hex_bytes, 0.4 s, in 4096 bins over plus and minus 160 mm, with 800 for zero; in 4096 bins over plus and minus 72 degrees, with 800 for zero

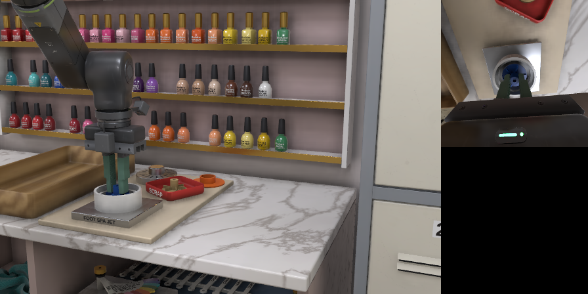R -202 299 997, 1 100 0, 92 -1 -39, 17. Base. Camera 367, 0 22 98, 100 0 0

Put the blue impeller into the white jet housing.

7F8800878800800800FFF800800800
